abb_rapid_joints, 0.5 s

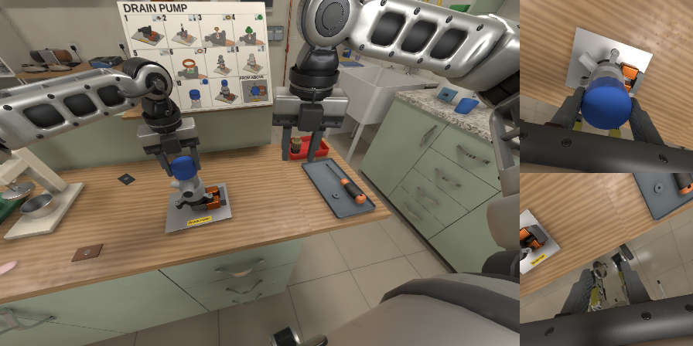R joints 108 54 -87 121 109 -100 92, 353 -196 252, 0 0 -100, -41 -91 0, 40. L joints 93 16 -89 77 -88 93 -118, 496 42 166, 0 0 -100, 2 -100 0, 59. Torso joints 450. Base. Head -20 44. Camera 117 -28 467, 68 -25 -69, -34 -94 0
T_ROB_R: MoveAbsJ [108.2,54.2,-86.8,120.5,108.6,-99.8,92.3], vmax, fine, tool0;
T_ROB_R: g_MoveTo 40.0;
T_ROB_L: MoveAbsJ [93.0,15.9,-88.5,77.3,-87.8,93.1,-117.5], vmax, fine, tool0;
T_ROB_L: g_MoveTo 58.6;
Set_torso [450.3];
Set_base [0.0,0.0,0.0];
Set_head [-20.1,43.9];

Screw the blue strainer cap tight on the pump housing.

T_ROB_L: MoveAbsJ [93.0,15.9,-88.5,77.3,-87.7,93.1,-115.2], vmax, fine, tool0;
T_ROB_L: g_MoveTo 77.6;
Set_base [-0.2,0.0,0.0];
Set_head [-20.0,43.9];
